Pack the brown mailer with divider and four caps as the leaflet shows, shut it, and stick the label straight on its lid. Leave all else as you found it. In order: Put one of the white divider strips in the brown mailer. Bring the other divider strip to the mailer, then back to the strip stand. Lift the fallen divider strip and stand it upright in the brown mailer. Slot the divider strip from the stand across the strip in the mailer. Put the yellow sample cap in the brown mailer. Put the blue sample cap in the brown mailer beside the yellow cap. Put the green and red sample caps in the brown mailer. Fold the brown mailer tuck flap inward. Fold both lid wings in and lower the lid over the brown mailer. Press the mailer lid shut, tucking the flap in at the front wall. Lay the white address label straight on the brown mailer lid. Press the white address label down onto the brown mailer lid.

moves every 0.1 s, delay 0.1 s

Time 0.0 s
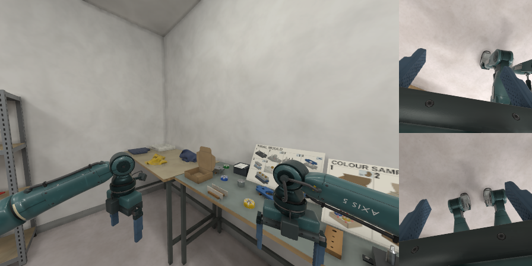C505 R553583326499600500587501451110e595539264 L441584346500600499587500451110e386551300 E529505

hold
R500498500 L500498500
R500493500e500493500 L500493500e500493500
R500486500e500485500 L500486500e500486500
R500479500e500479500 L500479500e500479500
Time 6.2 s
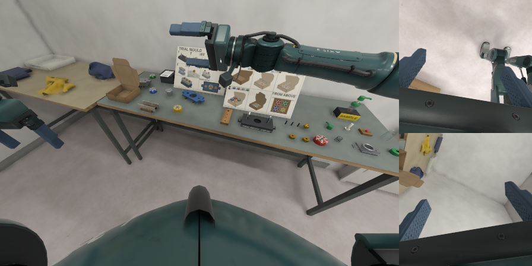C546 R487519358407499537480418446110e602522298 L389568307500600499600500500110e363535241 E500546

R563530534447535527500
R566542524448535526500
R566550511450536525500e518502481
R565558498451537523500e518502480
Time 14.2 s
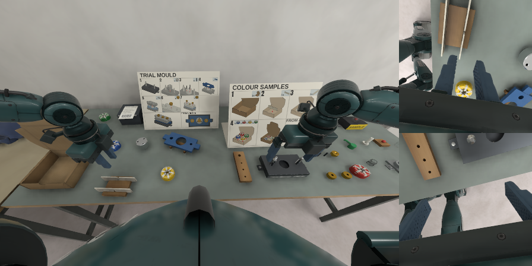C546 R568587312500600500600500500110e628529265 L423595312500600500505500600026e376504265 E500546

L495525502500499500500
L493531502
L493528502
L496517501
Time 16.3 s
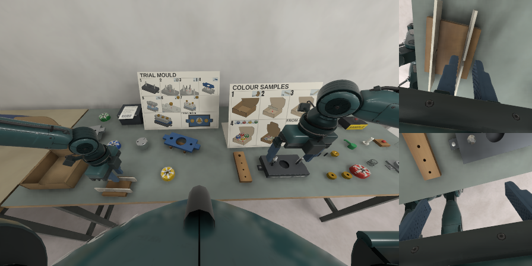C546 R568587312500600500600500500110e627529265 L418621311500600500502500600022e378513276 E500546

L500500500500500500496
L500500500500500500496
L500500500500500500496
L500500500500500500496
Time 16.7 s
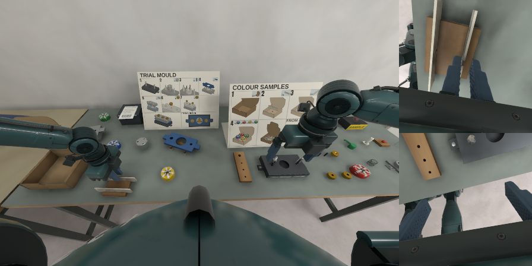C546 R568587312500600500600500500110e627529265 L418621311500600500502500600014e378513276 E500546

L500500500500500500497
L500500500500500500497
hold
L500500500500500500497
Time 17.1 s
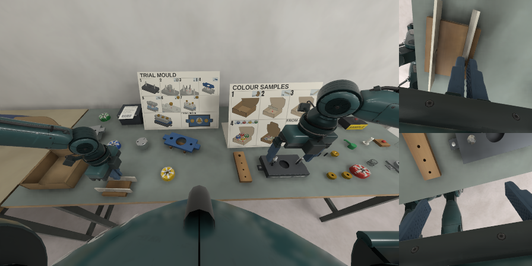C546 R568587312500600500600500500110e627529265 L418621311500600500502500600004e378513276 E500546

hold
hold
hold
hold
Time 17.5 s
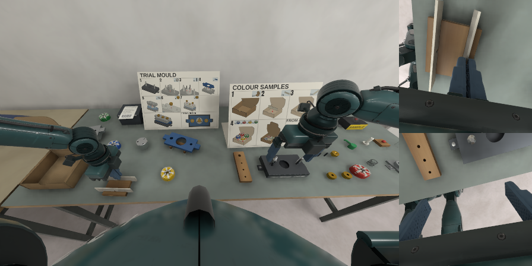C546 R568587312500600500600500500110e627529265 L418621311500600500502500600002e378513276 E500546

L500500500500500500505
L500493500
L500480500
L499470500
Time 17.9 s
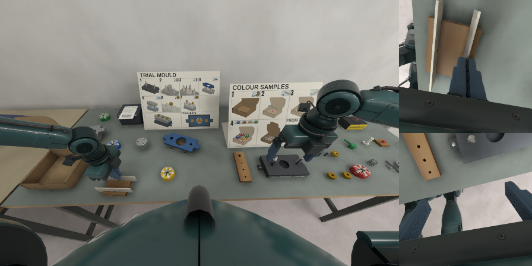C546 R568587312500600500600500500110e627529265 L418620311500600500502500600002e378513275 E500546

L498468501
L488474503
L473483506500499501500
L460491509500498501500
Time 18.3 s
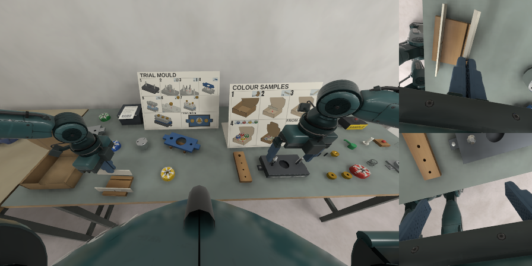C546 R568587312500600500600500500110e627529265 L416608312500600500502500600002e374509267 E500546

L452495511
L449497511500498500500
L447498511
L448499510500499501500
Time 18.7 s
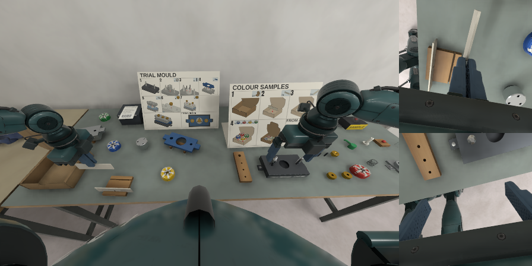C546 R568587312500600500600500500110e627529265 L397605316501600500499500600002e369514256 E500546

L448500510
L449500510500499501500
L448501509
L448501509
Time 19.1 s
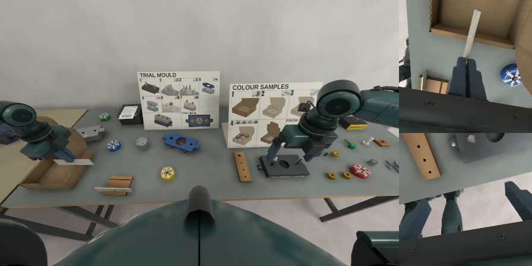C546 R568587312500600500600500500110e627529265 L375605320500600500498500600002e367519252 E500546

L448501509
L461501507
L480500504
hold
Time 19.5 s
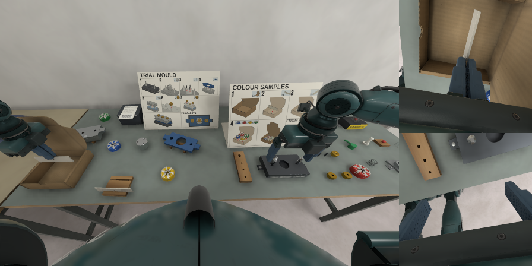C546 R568587312500600500600500500110e628529265 L355605323501600500498500600002e367520256 E500546

hold
hold
hold
L500509501499499500500
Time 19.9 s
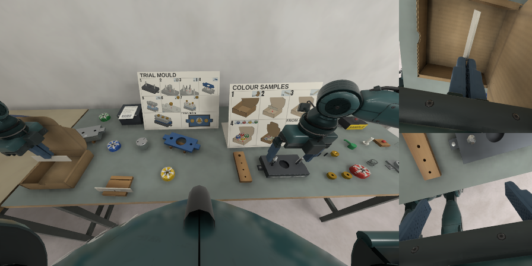C546 R568587312500600500600500500110e627529265 L353605324500600500498500600002e367520256 E500546

L500518501
L500522501
L500521501
L500521501
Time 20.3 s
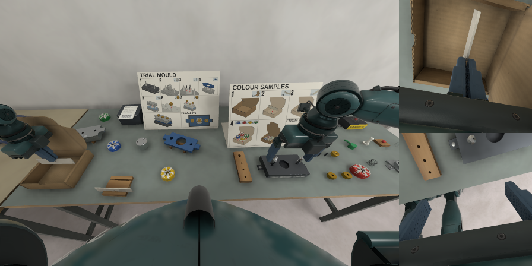C546 R568587312500600500600500500110e627529265 L353611324500600499497501600002e368521260 E500546

L500520500
L500513500
hold
hold
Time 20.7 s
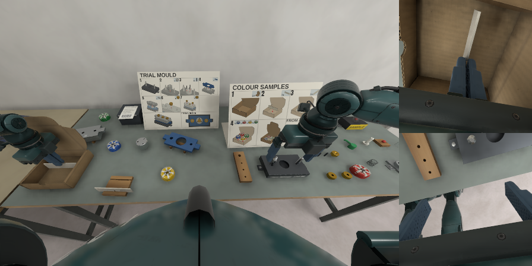C546 R568587312500600500600500500110e628529265 L353619324500600499497501600002e369523263 E500546

hold
hold
L500502499
L500504500
L500505500
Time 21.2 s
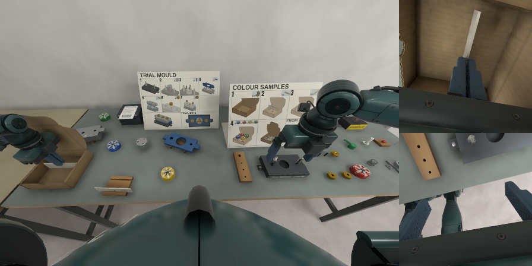C546 R568587312500600500600500500110e627529265 L353619324500600500497500600002e369523264 E500546

L500505500
L500505499
L500504500
hold
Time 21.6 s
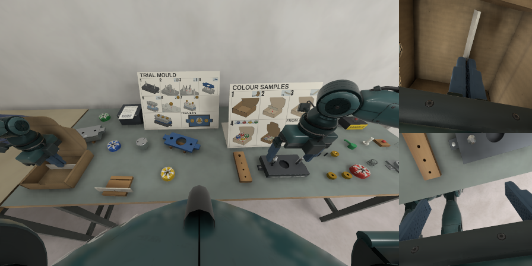C546 R568587312500600500600500500110e627529265 L353621324500600499497501600002e369524264 E500546

L500501500
hold
hold
L500502500
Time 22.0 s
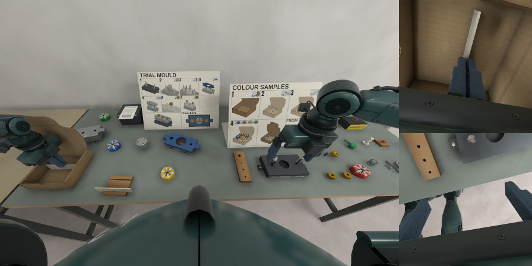C546 R568587312500600500600500500110e627529265 L353622324500600500497500600002e370524265 E500546

hold
L500500500
hold
hold
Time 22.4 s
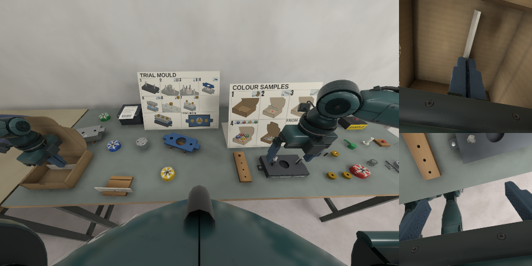C546 R568587312500600500600500500110e627529265 L353622324500600500497500600002e370524265 E500546

hold
hold
hold
L500500500500500500516
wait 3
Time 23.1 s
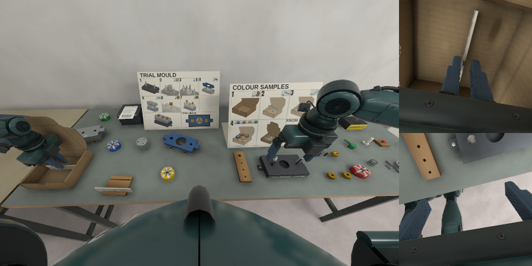C546 R568587312500600500600500500110e627529265 L353622324500600500497500600015e370524265 E500546

hold
hold
hold
L499488499
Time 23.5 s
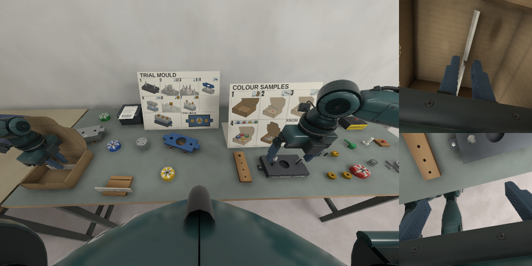C546 R568587312500600500600500500110e627529265 L353622324500600500497500600018e370524265 E500546

L499471499
L501461499
L502461497
L510470487e491504468
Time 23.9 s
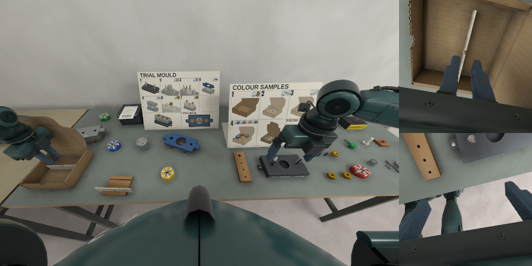C546 R568587312500600500600500500110e627529265 L353610324500600500497500600018e368521260 E500546

L520482474e486532453
L528489468499501499503e488565447
L531492468e497575455
L531493468500501500505e506564465
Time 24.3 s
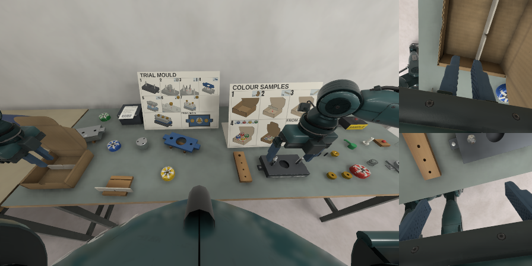C546 R568587312500600500600500500110e628529265 L363602314501600500498500600021e364534242 E500546

L531493462e510549466
L534492460e512538469
L536493460499501500500e510521470
L538493463499502500500e506504472
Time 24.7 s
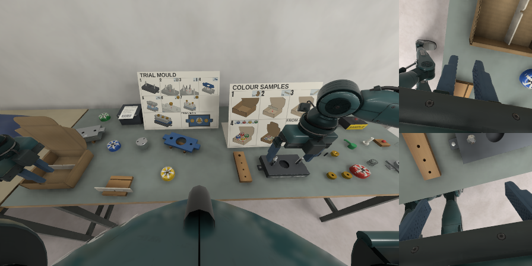C546 R568587312500600500600500500110e627529265 L377598299500600501499499600023e367557227 E500546

L539497471e503497481
L540502481499501500503
L542508495499501499500
L544512507499502499500
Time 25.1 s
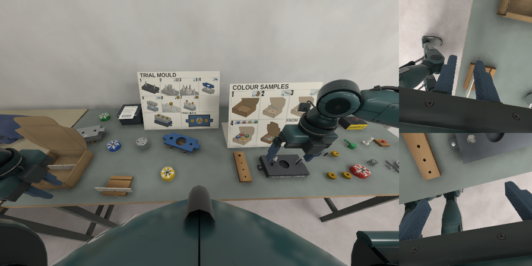C546 R568587312500600500600500500110e627529265 L391597289499600501501499600026e369559219 E500546

L542514515
L538515518500501499500
L536515519
L535515519e504424567
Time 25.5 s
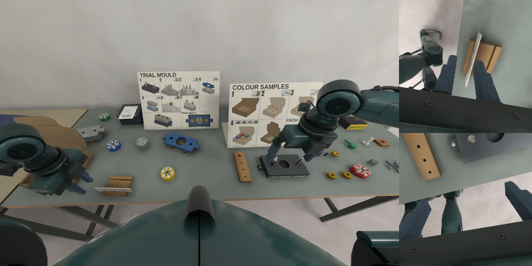C546 R568587312500600500600500500110e627529265 L411603295500600500503500600026e364545233 E500546

L535515518e516439568
L528512513500501498500
L515506506
hold
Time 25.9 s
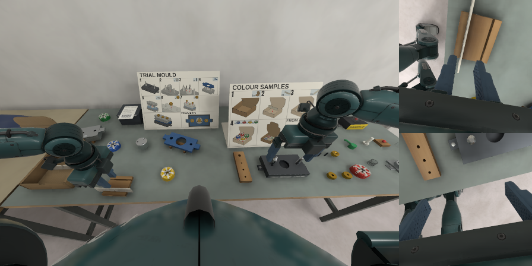C546 R568587311500600500600500500110e627529265 L422608301499600500503500600026e368520260 E500546

hold
L500502500
L501512498
L502522496500499500500e506497515
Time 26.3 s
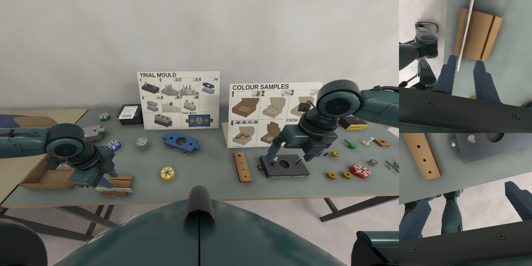C546 R568587312500600500600500500110e627529265 L423609301500600500503500600026e369520261 E500546

L502523497e508494518
L501519499e507497515
L500516499
L500515500
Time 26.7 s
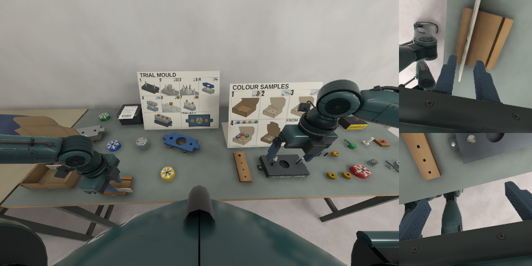C546 R568587312500600500600500500110e627529265 L423618300500600500502500600026e372519267 E500546

L500510500
hold
hold
L500500500500500499496
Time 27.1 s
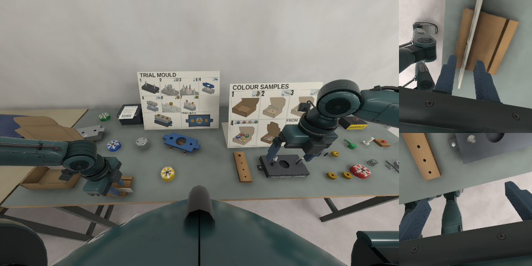C546 R568587312500600500600500500110e627529265 L423622300500600500502500600026e373520270 E500546

L500500500
hold
hold
hold
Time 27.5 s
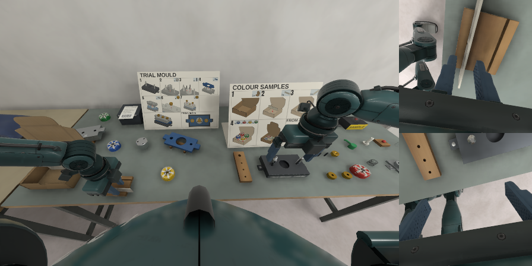C546 R568587312500600500600500500110e627529265 L423622300501600500502500600026e372520269 E500546

hold
L500500500500500500496
hold
L500500500500500500496
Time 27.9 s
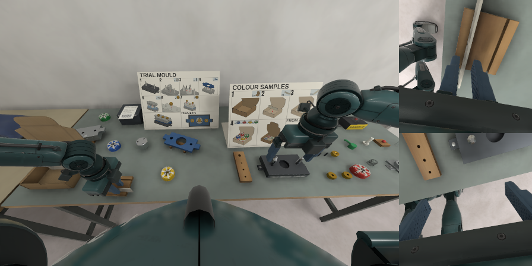C546 R568587312500600500600500500110e627529265 L423622300501600500502500600018e372520269 E500546

hold
L500500500500500500496
hold
L500500500500500500497
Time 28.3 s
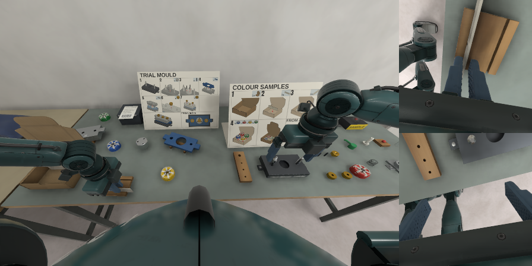C546 R568587312500600500600500500110e627529265 L423622300501600500502500600010e372520269 E500546

hold
L500500500500500500497
hold
hold
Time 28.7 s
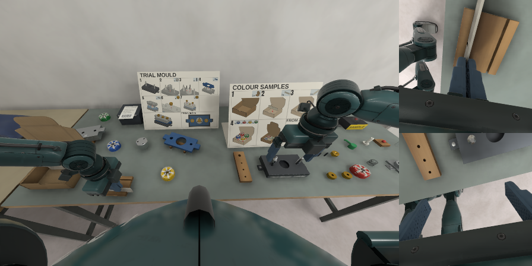C546 R568587312500600500600500500110e627529265 L423622300501600500502500600002e372520269 E500546

hold
L500486500
L500472500500500501505
L498467500
L496470501499501500500
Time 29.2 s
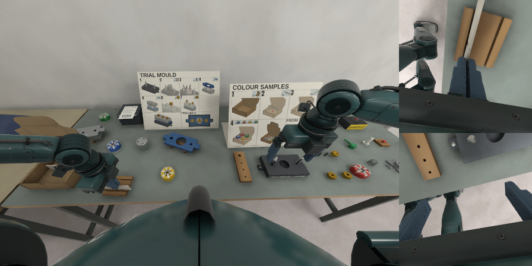C546 R568587312500600500600500500110e627529265 L423614300500600500502500600002e371518266 E500546

L493480502499507500500
L490489503500514500500
L488496503500517501500
L486497503500518501500
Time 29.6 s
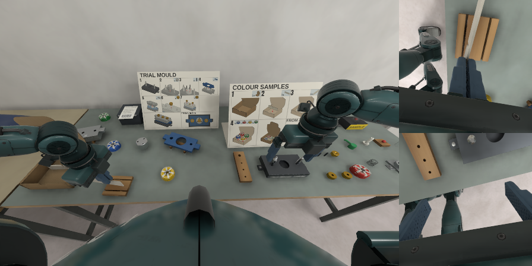C546 R568587312500600500600500500110e627529265 L420606301501600500516500599002e368518258 E500546

L485498504500518501500
L485499504500518500500
L485499504500519500500
L484499505500519500500
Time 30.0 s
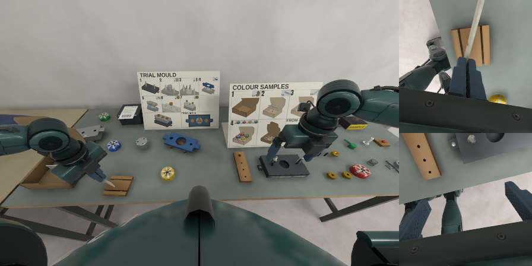C546 R568587312500600500600500500110e627529265 L414606302501600500542500591002e366521253 E500546

L484499505500519501500
L485499504500519501500
L485499504500519501500
L484499504500519500500
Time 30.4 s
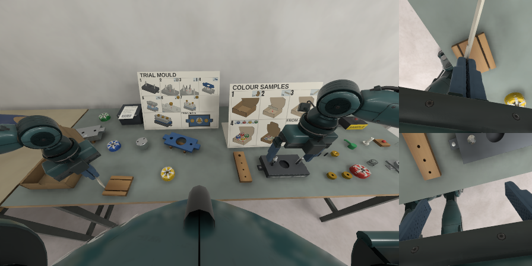C546 R568587312500600500600500500110e627529265 L407605304500600500566500575002e365525248 E500546

L484499504500519500500
L485499504500518501500
L485499504500518501500
L485499504500519501500
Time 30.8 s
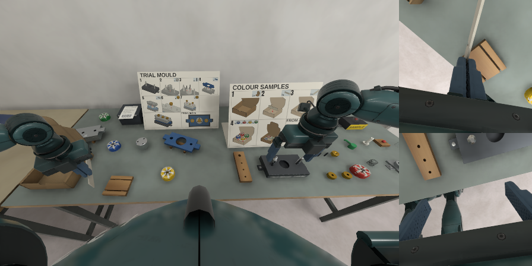C546 R568587312500600500600500500110e628529265 L402605306500600500582500557002e364531244 E500546

L485499504500519500500
L484499504500519500500
L484499505500518501500e500510495
L485499504500518501500e499504497
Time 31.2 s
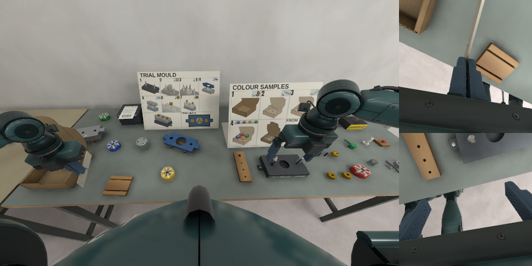C546 R568587312500600500600500500110e627529265 L394605308501600500596499529002e363538240 E500546

L484499504500518501500
L480500505500516500500
L467499510500510500500
L454499513
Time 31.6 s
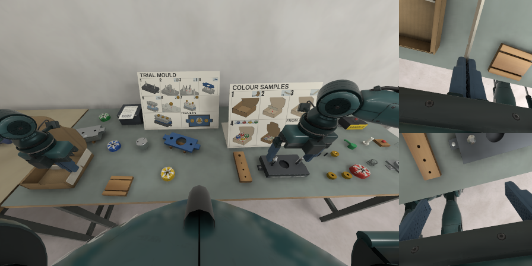C546 R568587312500600500600500500110e627529265 L386604310500600500600500505002e364540239 E500546

L448499514
L448500514
L447500515
L451499515
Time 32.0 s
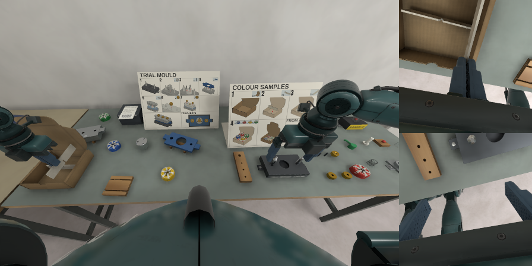C546 R568587312500600500600500500110e628529265 L367604315501600500600499504002e364534242 E500546

L469499510
L490500504
hold
hold
